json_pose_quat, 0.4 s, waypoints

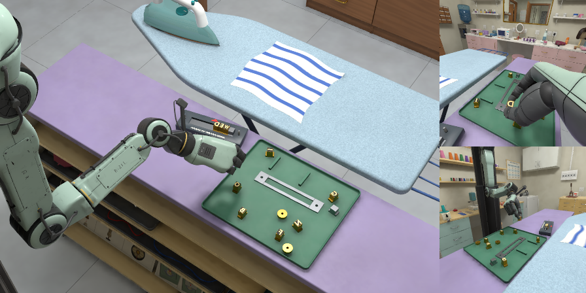R 588 27 117, 53 17 -83, 51 -85 15, 4, tips 19 39 148, 21 70 150, 8 54 76, -13 52 67. Camera 43 -875 1408, 31 57 -76, 87 -49 -1
{"arm": {"position": [0.588, 0.027, 0.117], "rotation": [0.005, -0.915, -0.277, -0.294], "gripper": 0.004, "thumb": [0.019, 0.039, 0.148], "index": [0.021, 0.070, 0.150], "middle": [0.008, 0.054, 0.076], "ring": [-0.013, 0.052, 0.067]}}

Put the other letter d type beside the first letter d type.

{"arm": {"position": [0.599, 0.087, 0.118], "rotation": [0.020, -0.823, -0.484, -0.296], "gripper": 0.000, "thumb": [0.022, 0.057, 0.142], "index": [0.024, 0.052, 0.144], "middle": [0.008, 0.053, 0.077]}}
